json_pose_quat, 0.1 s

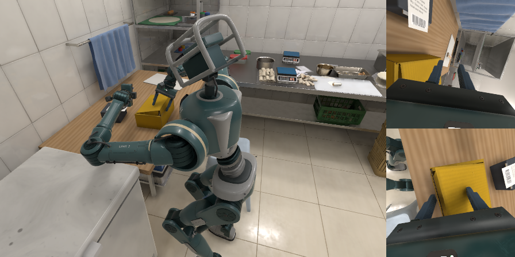R 398 -206 113, 28 39 -88, 92 15 36, 73. L 532 -140 206, 43 -84 -33, 6 -34 94, 36. Base. Camera -225 709 753, 34 -73 -59, -91 -41 -2
{"right": {"position": [0.398, -0.206, 0.113], "rotation": [0.013, -0.604, -0.757, -0.248], "gripper": 0.073}, "left": {"position": [0.532, -0.140, 0.206], "rotation": [0.554, 0.803, 0.149, 0.164], "gripper": 0.036}, "base": [0.000, 0.000, 0.000]}

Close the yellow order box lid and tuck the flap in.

{"right": {"position": [0.396, -0.207, 0.106], "rotation": [0.016, -0.605, -0.757, -0.245], "gripper": 0.072}, "left": {"position": [0.549, -0.139, 0.218], "rotation": [0.599, 0.769, 0.116, 0.190]}}
